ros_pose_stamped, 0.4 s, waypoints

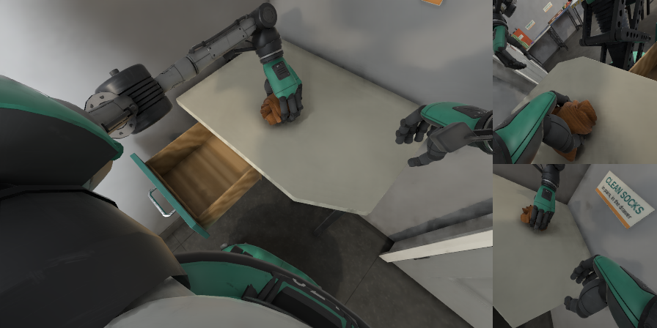R 451 -100 899, 1 1 -100, 86 51 1, 33, tips 15 23 124, 21 71 125, 4 71 125, -13 72 122, -28 73 110. L 515 199 794, -1 -1 -100, 48 88 -1, 40, tips 16 -25 124, 21 -77 126, 4 -83 125, -12 -84 122, -27 -84 111. Base. Camera 120 36 1262, 39 29 -87, 50 -87 -7
right_pose: {position: {x: 0.4506, y: -0.0996, z: 0.8988}, orientation: {x: 0.497, y: 0.868, z: 0.006, w: 0.002}}
right_gripper: {position: 0.0334}
right_thumb: {thumb_x: 0.0147, thumb_y: 0.0227, thumb_z: 0.1242}
right_index: {index_x: 0.0211, index_y: 0.0711, index_z: 0.1253}
right_middle: {middle_x: 0.0043, middle_y: 0.0712, middle_z: 0.1253}
right_ring: {ring_x: -0.0126, ring_y: 0.0717, ring_z: 0.1217}
right_little: {little_x: -0.0278, little_y: 0.0732, little_z: 0.1097}
left_pose: {position: {x: 0.5152, y: 0.1987, z: 0.7943}, orientation: {x: -0.245, y: -0.969, z: 0.006, w: 0.001}}
left_gripper: {position: 0.0399}
left_thumb: {thumb_x: 0.0160, thumb_y: -0.0252, thumb_z: 0.1236}
left_index: {index_x: 0.0207, index_y: -0.0775, index_z: 0.1257}
left_middle: {middle_x: 0.0043, middle_y: -0.0826, middle_z: 0.1252}
left_ring: {ring_x: -0.0121, ring_y: -0.0844, ring_z: 0.1216}
left_little: {little_x: -0.0269, little_y: -0.0843, little_z: 0.1106}
base: {forward: 0.0000, left: 0.0000, turn_left: 0.000}

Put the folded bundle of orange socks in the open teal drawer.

right_pose: {position: {x: 0.4514, y: -0.0993, z: 0.8987}, orientation: {x: 0.497, y: 0.868, z: 0.005, w: 0.002}}
right_gripper: {position: 0.0333}
right_thumb: {thumb_x: 0.0148, thumb_y: 0.0225, thumb_z: 0.1243}
right_middle: {middle_x: 0.0044, middle_y: 0.0709, middle_z: 0.1253}
right_ring: {ring_x: -0.0125, ring_y: 0.0710, ring_z: 0.1217}
right_little: {little_x: -0.0278, little_y: 0.0734, little_z: 0.1097}
left_pose: {position: {x: 0.5148, y: 0.1994, z: 0.7899}, orientation: {x: -0.245, y: -0.969, z: 0.004, w: 0.002}}
left_gripper: {position: 0.0610}
left_thumb: {thumb_x: 0.0148, thumb_y: -0.0058, thumb_z: 0.1240}
left_index: {index_x: 0.0215, index_y: -0.0811, index_z: 0.1251}
left_middle: {middle_x: 0.0043, middle_y: -0.0807, middle_z: 0.1248}
left_ring: {ring_x: -0.0121, ring_y: -0.0812, ring_z: 0.1214}
left_little: {little_x: -0.0277, little_y: -0.0831, little_z: 0.1092}
base: {forward: 0.0002, left: -0.0001, turn_left: 0.000}
